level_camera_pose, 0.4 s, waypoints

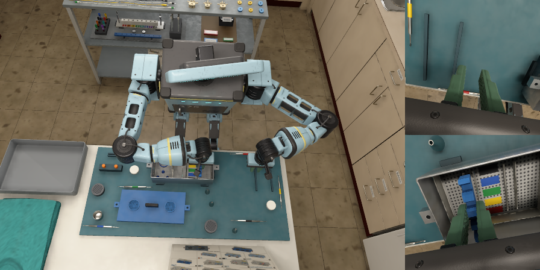R 58 1251 515, 0 100 2, -100 0 1, 13. L 308 1193 483, -1 100 0, -100 -1 3, 21. Base. Camera 1358, 5 88 48, 100 -5 0
R515813379500600502400500501013 L577798371499600500400499503021 B500500500

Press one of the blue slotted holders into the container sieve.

R514824379500600508400500501000
